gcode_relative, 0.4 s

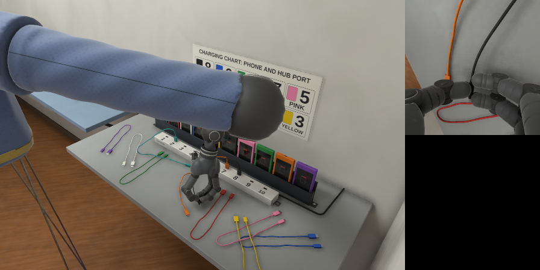R 567 -379 880, -28 -4 -96, 93 -24 -26, 0, tips 0 -14 159, 15 8 160, -15 9 160. Base. Camera 39 -950 1661, 58 61 -54, 73 -69 1

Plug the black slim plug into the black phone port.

G91 G1 X32.6 Y21.9 Z-8.3 A1.1 B2.9 C4.5 S0.0
M100 (base) -0.1 -0.1 0.0
